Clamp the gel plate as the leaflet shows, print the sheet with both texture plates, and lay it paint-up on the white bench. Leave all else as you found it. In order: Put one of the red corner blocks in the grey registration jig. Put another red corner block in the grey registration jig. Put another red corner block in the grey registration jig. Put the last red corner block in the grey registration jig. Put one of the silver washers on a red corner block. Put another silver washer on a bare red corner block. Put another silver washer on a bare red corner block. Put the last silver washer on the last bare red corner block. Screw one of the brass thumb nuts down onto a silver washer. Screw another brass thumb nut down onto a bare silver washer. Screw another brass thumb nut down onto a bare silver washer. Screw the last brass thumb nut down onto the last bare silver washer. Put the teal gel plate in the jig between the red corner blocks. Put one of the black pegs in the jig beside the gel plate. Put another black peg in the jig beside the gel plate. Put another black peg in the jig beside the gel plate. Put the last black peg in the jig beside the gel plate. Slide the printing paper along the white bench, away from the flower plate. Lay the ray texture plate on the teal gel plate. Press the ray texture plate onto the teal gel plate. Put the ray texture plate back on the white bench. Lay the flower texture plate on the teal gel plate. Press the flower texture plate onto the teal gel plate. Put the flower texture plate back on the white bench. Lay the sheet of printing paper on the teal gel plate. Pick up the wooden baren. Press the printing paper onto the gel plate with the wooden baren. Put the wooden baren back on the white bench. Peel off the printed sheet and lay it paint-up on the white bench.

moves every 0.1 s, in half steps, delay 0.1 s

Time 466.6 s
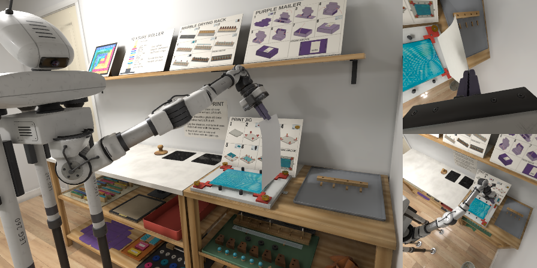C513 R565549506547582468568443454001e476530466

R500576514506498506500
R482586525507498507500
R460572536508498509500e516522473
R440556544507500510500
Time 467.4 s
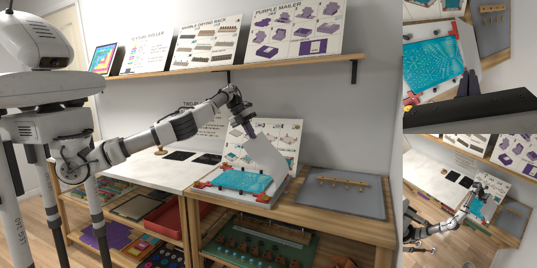C513 R549573519539589475574454451001e481541458

R434550544e504520504
R437556541499500499500e504524507
R441560540496500493500e504526516
R444562540493500490500e498514518
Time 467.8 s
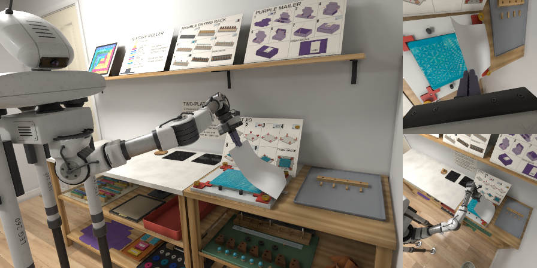C513 R533586529540588475574453451001e482546459

R447562537490500487500e494500528
R448564533489500483500e494504534
R451566533488500481500
R454570530486500480500
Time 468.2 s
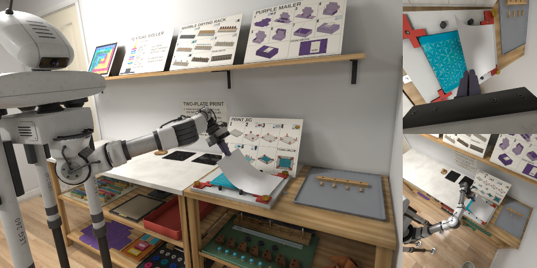C513 R522600537550580468567441456001e481548466

R458568529484500477500e483510558
R466560522485500478500e480500555
R476546515489500480500
R483542511490500484500
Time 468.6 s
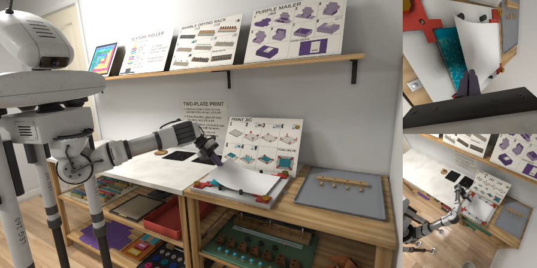C513 R515612541561569461558428462001e477551477

R488536508490500487500
R493520504493500490500
R496506501
hold
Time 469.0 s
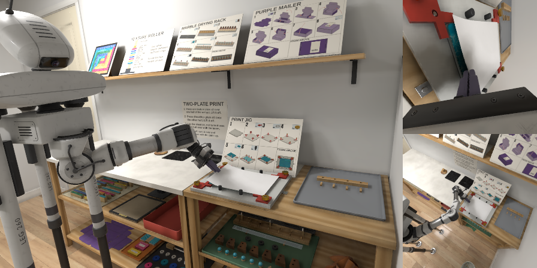C513 R513618543566561457551421466001e476555482

hold
hold
R490510507497500497518e490490518
R481520512496500496500e482488534
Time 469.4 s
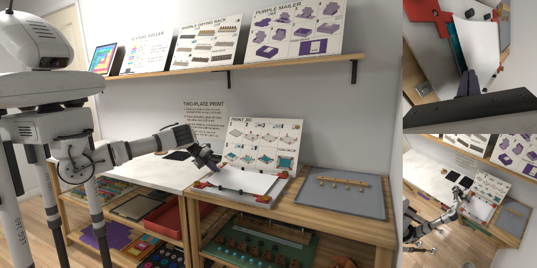C513 R513619543567560456550420466001e475554483

R486514511
R496504504499500499500
hold
hold
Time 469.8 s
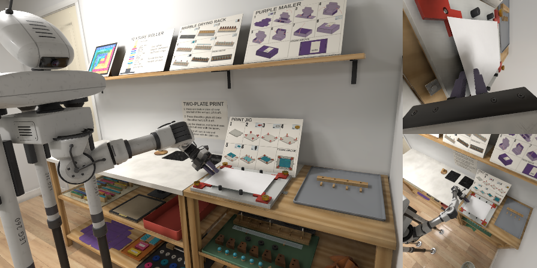C513 R511620545568559456549419468019e473554486

hold
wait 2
R488500508501500501500
R474498516504500504500
R467486520505500509500
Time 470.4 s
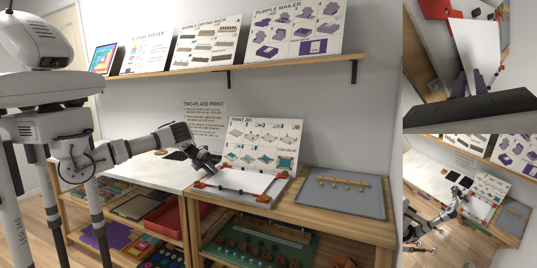C513 R507620547566561457551421466019e473554487

R470468521510500513500e494466503
R474444519514500520500e496440490
R477428516516500523500e502442476
R486448508510500516500e502464482
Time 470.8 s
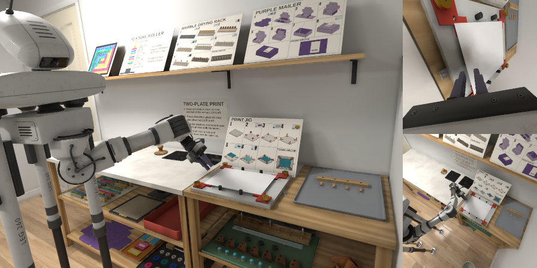C513 R502608550557573463561432459019e473544485

Re500490494
hold
hold
B499500501
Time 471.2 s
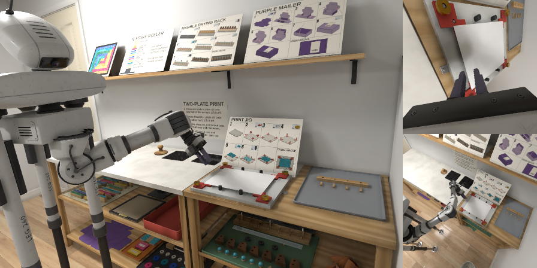C513 R502607550556574463562433459019e473543484

B499501507
B498502519
R500500503 B497503533
B495503545
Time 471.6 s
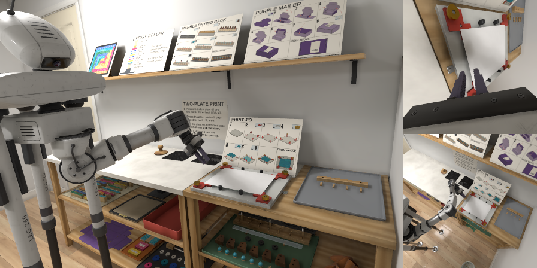C513 R496607560558574466564433463019e471543492

B494504555
B493505564
B492506570
B492506573
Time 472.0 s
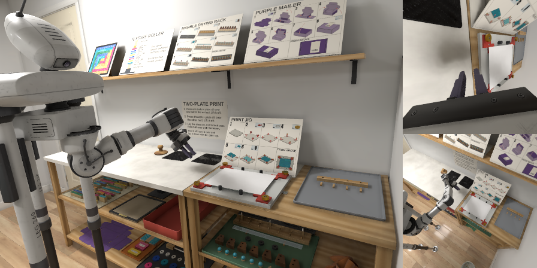C513 R470607594564574479570433477019e461543519

B492506573
B492506571
B493506566
B494505558
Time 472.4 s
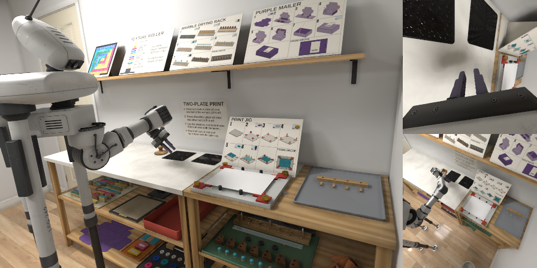C513 R439607622567574493573433492019e445543547

B495504548
R501500499501500501500 B496503536
B497502523
hold
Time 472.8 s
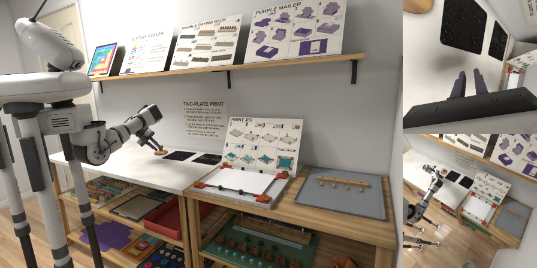C513 R423607632567574499574433498019e434543560

hold
hold
R495500552516496526540 B500500501
R488498603533492552540e526520489
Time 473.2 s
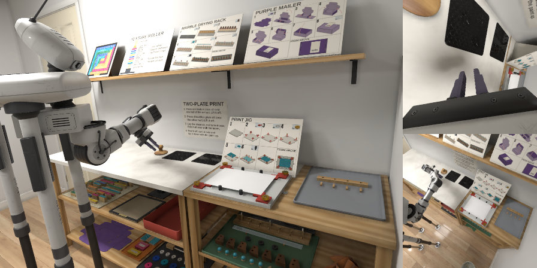C513 R422607636562579503579438496019e434544560

R489496624538490563540e527532491
R487494626540488565540e526540489
R484490626542488565537e518548496
R487486617541490560500e508550503
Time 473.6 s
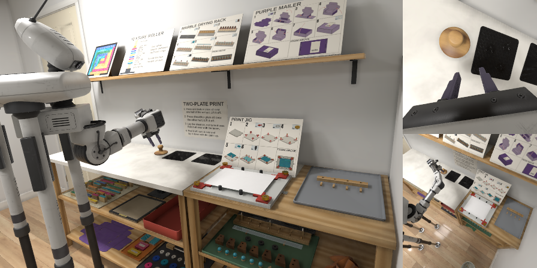C513 R418606663519593531598482492058e438552559

R494490575526494539500e503536500
R498496530
hold
hold
